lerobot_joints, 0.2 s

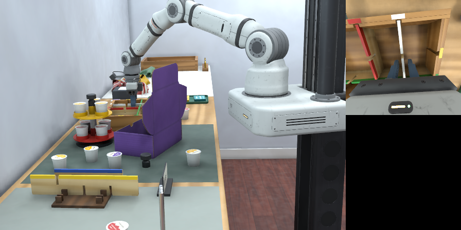R joints 53 67 62 0 50 -43, 472 -557 46, 0 0 -100, -17 -99 0, 24. Torso joints 583. Base. Camera 619 1427 509, -16 -96 -25, -98 17 -3
{"j1.pos": 53.4, "j2.pos": 67.0, "j3.pos": 62.5, "j4.pos": -0.3, "j5.pos": 50.5, "j6.pos": -43.4, "grip.pos": 22, "t1.pos": 582.9, "forward.pos": 0.0, "left.pos": 0.0, "turn_left.pos": 0.0}

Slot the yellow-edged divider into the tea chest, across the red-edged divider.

{"j1.pos": 53.4, "j2.pos": 65.3, "j3.pos": 63.4, "j4.pos": -0.2, "j5.pos": 51.2, "j6.pos": -43.4, "grip.pos": 22, "t1.pos": 583.0, "forward.pos": 0.1, "left.pos": 0.0, "turn_left.pos": 0.0}
